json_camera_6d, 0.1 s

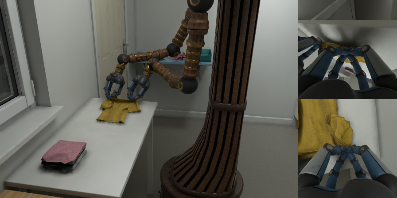R -272 -12 1817, -32 94 -5, -53 -14 83, 7, tips 0 -16 178, 10 -1 176, 0 11 177, -12 0 177. L -120 -4 1789, -54 84 0, 70 45 55, 5, tips 0 13 176, 8 1 173, 1 -12 175, -12 -1 175. Base. Camera 1521, -1 -92 -38
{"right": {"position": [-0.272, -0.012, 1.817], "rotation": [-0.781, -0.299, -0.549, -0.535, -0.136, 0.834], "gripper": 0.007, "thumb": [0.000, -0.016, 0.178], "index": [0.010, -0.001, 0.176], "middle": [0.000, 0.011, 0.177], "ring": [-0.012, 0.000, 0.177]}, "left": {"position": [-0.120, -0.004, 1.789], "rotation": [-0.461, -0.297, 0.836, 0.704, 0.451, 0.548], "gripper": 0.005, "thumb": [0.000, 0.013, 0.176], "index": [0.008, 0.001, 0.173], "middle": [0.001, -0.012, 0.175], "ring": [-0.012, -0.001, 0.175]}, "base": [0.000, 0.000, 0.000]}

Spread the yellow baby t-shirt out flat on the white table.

{"right": {"position": [-0.272, -0.013, 1.826], "rotation": [-0.780, -0.305, -0.546, -0.535, -0.128, 0.835], "gripper": 0.000, "thumb": [0.000, -0.012, 0.175], "index": [0.006, 0.000, 0.174], "middle": [0.000, 0.005, 0.173], "ring": [-0.006, 0.000, 0.173]}, "left": {"position": [-0.118, -0.004, 1.798], "rotation": [-0.461, -0.289, 0.839, 0.704, 0.457, 0.544], "gripper": 0.000, "thumb": [0.000, 0.005, 0.171], "index": [0.000, 0.000, 0.168], "middle": [0.000, 0.000, 0.167], "ring": [0.002, 0.000, 0.167]}, "base": [0.000, 0.000, 0.000]}
